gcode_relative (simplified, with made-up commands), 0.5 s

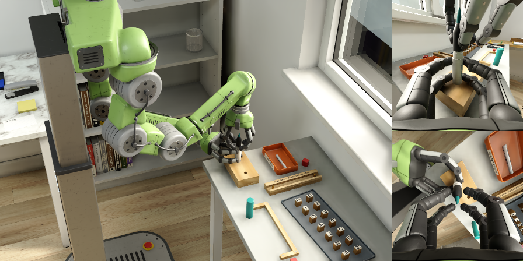R 450 -87 128, 0 1 -100, 85 -52 0, 22, tips 18 -19 146, 18 19 146, -18 13 146, -18 -12 146. L 456 -68 67, 57 -82 0, -82 -57 0, 13, tips 19 14 145, 18 -14 146, -18 -14 146, -18 14 145. Base. Camera -183 -1490 1382, 25 75 -61, 95 -33 -1

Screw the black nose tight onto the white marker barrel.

T1 G91 G1 X16.5 Y-0.3 Z0.7 A-0.2 B-0.1 C55.1 S25.8
T1 M100 (thumb) 0.0 -2.6 0.0
T1 M100 (index) 0.0 1.3 0.0
T1 M100 (middle) 0.0 2.9 0.0
T1 M100 (ring) 0.0 -1.8 0.0
T2 G91 G1 X0.0 Y0.0 Z0.0 A0.0 B0.0 C0.0 S0.4
